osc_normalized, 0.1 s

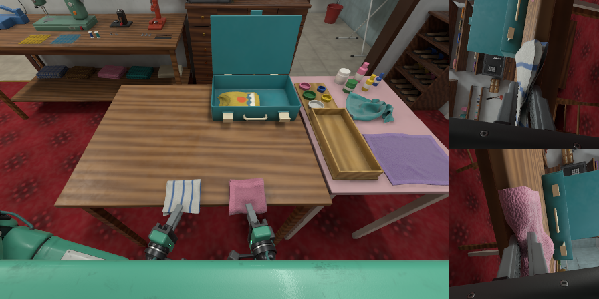R 369 -81 9, 96 20 -20, 21 0 98, 10. L 369 152 1, 94 -34 -2, -2 0 -100, 16. Base. Head 0 52. Camera 128 1 635, 62 0 -79, 0 -100 0

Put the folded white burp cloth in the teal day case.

[0.000, 0.000, 0.000, 0.000, 0.000, 0.000, 0.91, -0.004, -0.008, -0.001, 0.000, 0.029, 0.002, 0.82, 0.000, 0.000, 0.000, 0.000, 0.000]
